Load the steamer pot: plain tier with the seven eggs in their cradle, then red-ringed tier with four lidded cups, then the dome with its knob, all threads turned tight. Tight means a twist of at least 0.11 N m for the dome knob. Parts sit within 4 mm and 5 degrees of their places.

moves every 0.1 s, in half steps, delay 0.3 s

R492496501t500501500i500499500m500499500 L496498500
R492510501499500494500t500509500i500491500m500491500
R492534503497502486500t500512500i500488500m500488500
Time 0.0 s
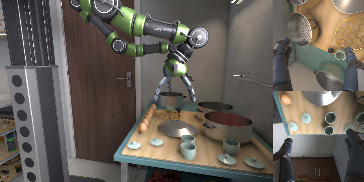C511 R536536399500600500598500482126t500425646i512574647m488574647e471449403 L569535490547588491414548516126t500575645i512426647m488426647e472473508

R479562508498502478500t500511500i500489500m500489500
R461580512499504474500t500510499i500490499m500490499
R440588514497504472500t500511500i500489500m500489500
R408590517497506472500t500511500i500489500m500489500
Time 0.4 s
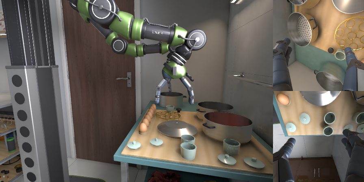C511 R535539399504600499598496481111t500435646i512564647m488564647e469454404 L569535490547588491414548516126t500575645i512426647m488426647e472473508

R379588520497506474500t500512500i500488500m500488500
R351580521498504476500t500511500i500489500m500489500
R339566520500504480500t500500499i500500499m500500499
R333552517499502486500t500507500i500495500m500495500
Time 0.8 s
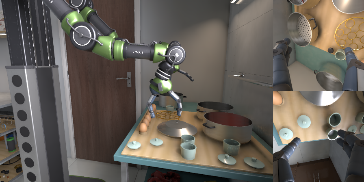C511 R525554401520598497596480479087t500447646i512551647m488551647e450476406 L569535490547588491414548516126t500575645i512426647m488426647e472473508

R332544515501500490500t500502500i500498500m500498500
R330538513t500505500i500495500m500495500
R328534511t500505500i500496500m500496500
R328530509t500515498i500489499m500489499
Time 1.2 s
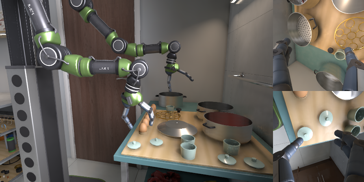C511 R498565405531595496592469477073t500455645i512545647m488545647e416494409 L569535490547588491414548516126t500575645i512426647m488426647e472473508

R330530509500498504500t500503500i500497500m500497500
R330532509499496506500t500498500i500501500m500501500
R330536509499496510500t500493501
R330540507499496512500
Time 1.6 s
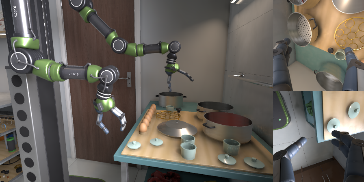C511 R466572406532595497592468477053t500466645i512536646m488536646e379497412 L569535490547588491414548516126t500575645i512426647m488426647e473472508

R332542507499498514500i500501500m500501500
R332544507501498514500
R334544507501498514500
R340542508501498514500
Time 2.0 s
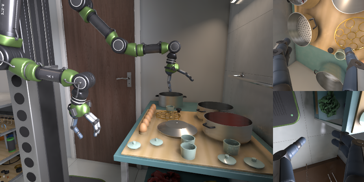C511 R437579408526596497594474480063t500459646i512540646m488540646e358492415 L569535490547588491414548516126t500575645i512426647m488426647e473472508

R350538509499496512500
R377530508499498510500
R407522507499498508500
R445512504
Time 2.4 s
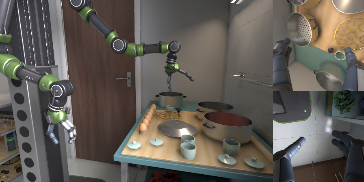C511 R412585409519598498596481481063t500459646i512540646m488540646e346486418 L569535490547588491414548516126t500575645i512426647m488426647e473472508

R474506501
hold
R498500500
hold
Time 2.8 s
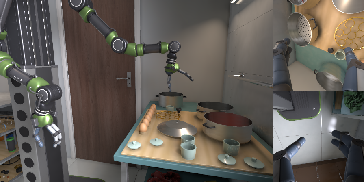C511 R397589410515599498597485482063t500459646i512540646m488540646e337481421 L569535490547588491414548516126t500575645i512426647m488426647e473472508

hold
hold
B502504500
B507512499
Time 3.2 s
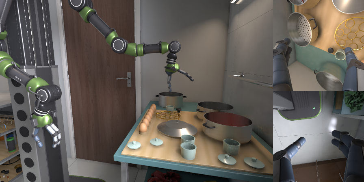C511 R397589410515599497597485482063t500459646i512540646m488540646e337481421 L569535490547588491414548516126t500575645i512426647m488426647e473472508

B512523497
B518532496
B522541496
B527548495
B530554494
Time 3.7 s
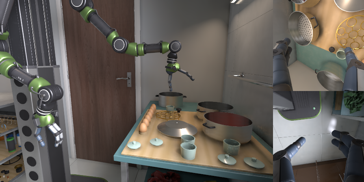C511 R399589413515599498597485481063t500459646i512540646m488540646e340481425 L571534492547588491414548517126t500575645i512426647m488426647e476472512

B532558494
B533561494
B534562493
B534561493
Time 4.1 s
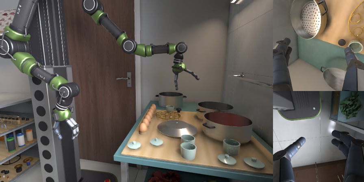C511 R413589430515599497597485480063t500459646i512540646m488540646e353481442 L586535507547588490414548518126t500575645i512426647m488426647e491472527

B533559494
B531556494
B528550495
L496496498 B524543495
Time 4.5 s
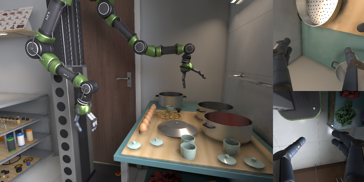C511 R431589452515599497596485478063t500459646i512540646m488540646e371481465 L605535525547588489414548519126t500575645i512426647m488426647e510472547

B520535496
B515527497
B509517499
B504508499
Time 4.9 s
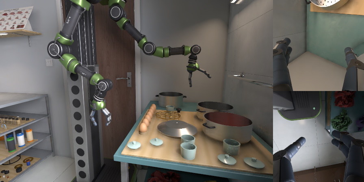C511 R446589470514599496596485477063t500459646i512540646m488540646e386481484 L622535541546588488415548521126t500575645i512426647m488426647e527472563

hold
hold
hold
hold
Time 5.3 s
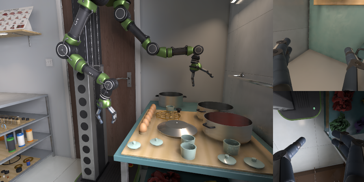C511 R452589477514599496596485476063t500459646i512540646m488540646e392481491 L628535546546588488415548521126t500575645i512426647m488426647e533472570

hold
hold
hold
hold
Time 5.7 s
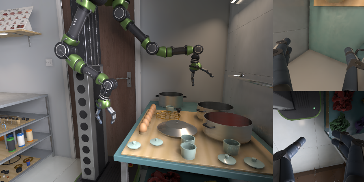C511 R451589476515599497596485476063t500459646i512540646m488540646e392481491 L627535545547588488415548521126t500575645i512426647m488426647e533472569

hold
hold
hold
hold
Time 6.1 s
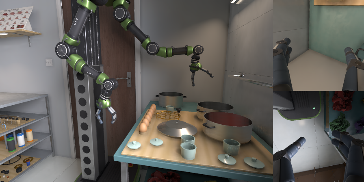C511 R452589476515599497596485476063t500459646i512540646m488540646e392481491 L628535546546588488415548521126t500575645i512426647m488426647e533472570

R500504500 L498502502
R498514500e500516500 L498514502e500514500
R498532500e500532500 L496530500e500532500
R496550502e500548498 L498548500e502546500
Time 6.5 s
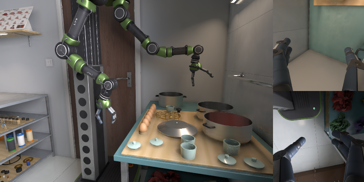C511 R451589476515599497596485476063t500459646i512540646m488540646e392481491 L628535546546588488415548521126t500575645i512426647m488426647e533472570

R498562500e506556498 L498562500e502550500
R498560500e504556498 L498560500e502550500
R500558500e504554498 L498558500e502550500
R498550502e500552500 L498548500e500550500
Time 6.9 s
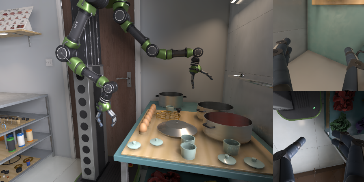C511 R451595476515599497596485476063t500459646i512540646m488540646e393485491 L628541546546588488415548521126t500575645i512426647m488426647e533476570

R498550502e500552500 L498548500e502550500
R498548500e500552500 L498546502e500552500
R498550500e500552500 L498548502e502552500
R498542500e496550502 L498540502e500552500
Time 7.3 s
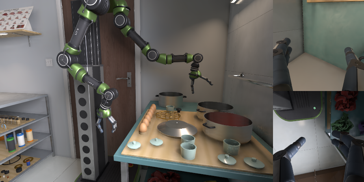C511 R451606476515599497596485476063t500459646i512540646m488540646e393497491 L628552546546588488415548521126t500575645i512426647m488426647e533487569

R498528500e494538502 L498528500e500542500
hold
L498502500
hold
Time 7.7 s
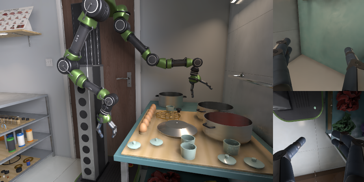C511 R451614476515599497596485476063t500459646i512540646m488540646e393505491 L628560546546588488415548521126t500575645i512426647m488426647e533496570

hold
L496500498t500499500i500501500m500501500
L487498479t500491500i500509500m500509500
L474498457t500488500i500512500m500512500
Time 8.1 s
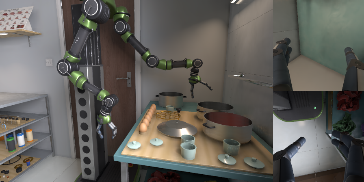C511 R451614476515599497596485476063t500459646i512540646m488540646e392506491 L628560546546588488415548521126t500575645i512426647m488426647e533497570

L455496424500502500500t500489500i500511500m500511500
L440496399t500489500i500511500m500511500
L427494379502502500500t500489500i500511500m500511500
L423494371502502500500t500489500i500511500m500511500
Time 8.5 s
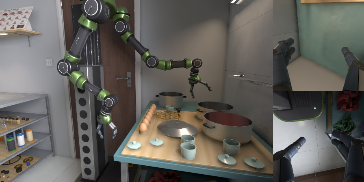C511 R451614476515599497596485476063t500459646i512540646m488540646e392506491 L626560542547588488415548521113t500566646i512436647m488436647e532498568

L420496366500504500500t500489500i500511500m500511500
L420496368t500489500i500511500m500511500
L423498375498504500500t500489500i500511500m500511500
L431502387t500489500i500511500m500511500
